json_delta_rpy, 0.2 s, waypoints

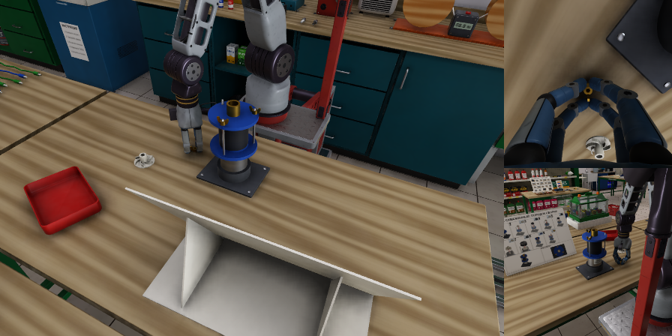R 636 -100 17, 0 0 -100, 77 64 0, 1, tips 18 -8 147, 18 9 148, -18 8 146, -18 -6 147. Base. Camera 1255 375 611, -68 -30 -66, -43 90 3

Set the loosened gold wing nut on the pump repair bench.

{"arm": {"position": {"x": 0.1, "y": -0.3, "z": -0.6}, "rotation": {"roll": 0.0, "pitch": 0.0, "yaw": -0.1}, "grip": 0.03, "thumb": {"thumb_x": 0.0, "thumb_y": -2.0, "thumb_z": -1.0}, "index": {"index_x": 0.0, "index_y": 2.0, "index_z": -1.0}, "middle": {"middle_x": 0.0, "middle_y": 2.0, "middle_z": -1.0}, "ring": {"ring_x": 0.0, "ring_y": -2.0, "ring_z": -1.0}}, "base": {"forward": -0.1, "left": -0.1, "turn_left": 0.0}}
